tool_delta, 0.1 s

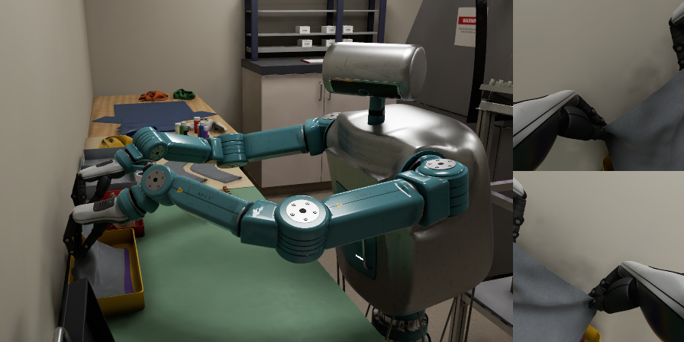R -410 455 1111, -30 92 -26, -89 -37 -26, 0, tips 15 43 125, 25 49 125, 4 48 126. L -354 457 913, -40 91 7, 89 38 25, 0, tips 12 -42 126, 21 -49 125, 4 -49 126. Base. Camera 589, 0 31 95, 100 0 0

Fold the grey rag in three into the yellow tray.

R500503504500500500500t502522491i495487494m501492495 L499498504500500500500t506474491i498513494m501508496 B500500500
